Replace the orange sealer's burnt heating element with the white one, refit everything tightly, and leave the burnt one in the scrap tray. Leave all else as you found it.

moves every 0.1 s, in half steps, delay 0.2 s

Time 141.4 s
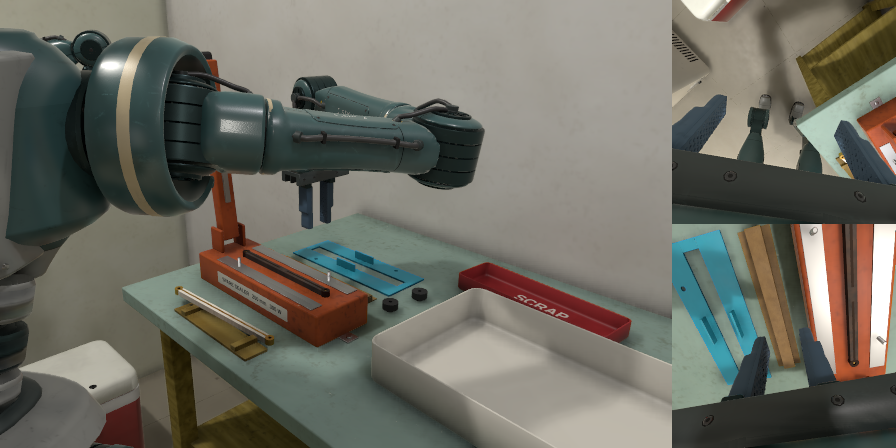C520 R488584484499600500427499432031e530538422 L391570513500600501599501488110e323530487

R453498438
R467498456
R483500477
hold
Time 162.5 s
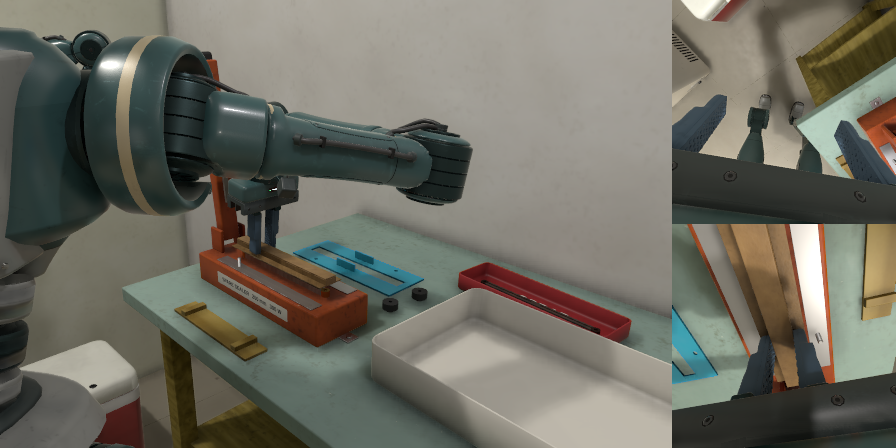C520 R467595478493599507427499432020e528545425 L391570513500600501599500488110e323530487

hold
R500502500
R500506500
R502508502
R502506502
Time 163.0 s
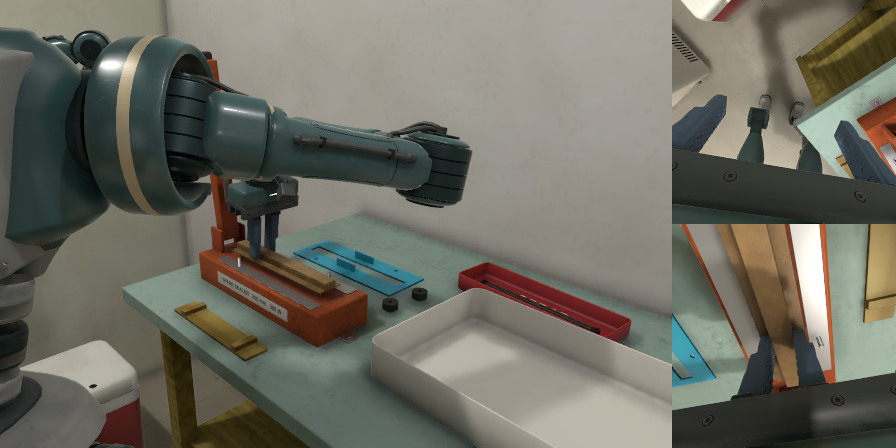C520 R467596478493599507427500432020e527545425 L391570513500600501599500488110e323530487

R500502500
R495502497
R496504499
R500508500
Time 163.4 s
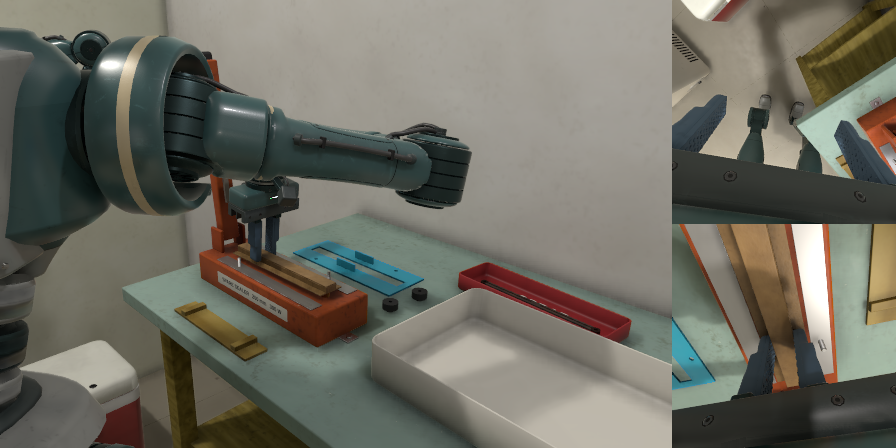C520 R467598478493600507427499432020e527546425 L391570513500600501599500488110e323530487

R502510500
R502510500
hold
R500500500
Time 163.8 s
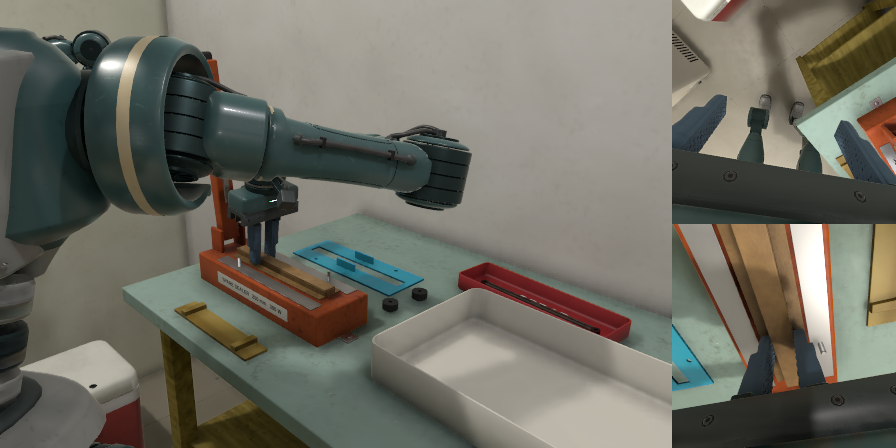C520 R467599478493599507427500432020e527546425 L391570513500600501599500488110e323530487

Re501490504
hold
hold
hold
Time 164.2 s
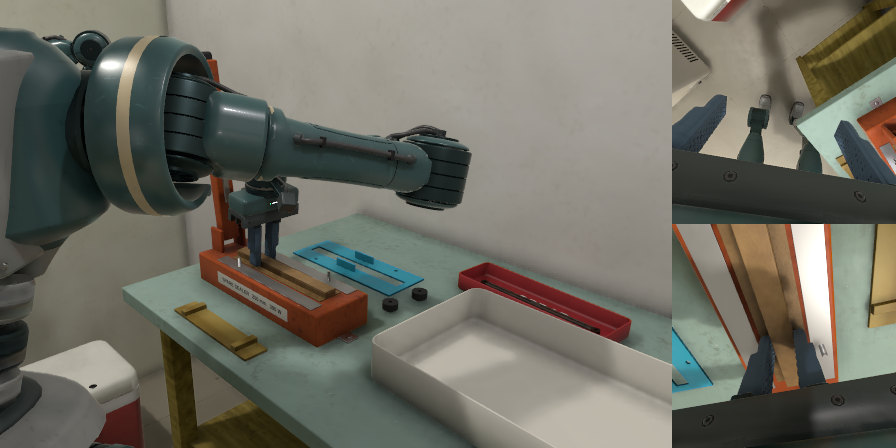C520 R467600478493599507427500432020e527545425 L391570513500600501599501488110e323530487

R500500502500500500510
hold
hold
hold
